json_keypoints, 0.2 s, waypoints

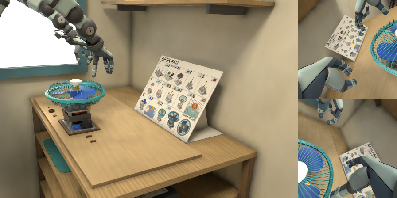R 531 -126 231, -1 0 -100, 89 46 -1, 80, tips 12 -7 104, 20 85 106, 6 85 105, -8 34 55. L 530 91 237, -1 0 -100, -90 43 0, 20, tips 12 -23 104, 20 -55 105, 5 -56 105, -8 -34 56. Base. Camera 119 -1154 469, 50 81 -30, 86 -52 4
{"right": {"points": [532.4, -126.1, 351.2, 487.2, -149.0, 231.6, 575.7, -103.3, 230.8], "thumb": [12.4, -7.0, 104.2], "index": [20.2, 85.5, 105.6], "middle": [5.6, 85.0, 105.3], "ring": [-8.3, 33.9, 55.4]}, "left": {"points": [531.2, 91.1, 357.4, 512.3, 99.2, 237.5, 548.5, 82.1, 237.3], "thumb": [12.4, -22.8, 104.1], "index": [19.8, -55.4, 105.4], "middle": [5.1, -55.5, 105.4], "ring": [-8.2, -33.8, 56.0]}, "base": [0.0, 0.0, 0.000]}

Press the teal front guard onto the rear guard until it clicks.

{"right": {"points": [577.5, -149.7, 355.4, 532.2, -172.1, 235.7, 622.1, -128.7, 235.2], "thumb": [12.4, -7.3, 104.7], "index": [20.1, 85.3, 105.7], "middle": [5.6, 85.4, 105.3], "ring": [-8.2, 33.9, 55.5]}, "left": {"points": [530.0, 90.9, 358.1, 511.3, 99.1, 238.2, 547.5, 82.0, 238.0], "thumb": [12.3, -23.0, 104.1], "middle": [5.1, -56.0, 105.5], "ring": [-8.2, -33.8, 56.3]}, "base": [0.0, -0.1, 0.000]}
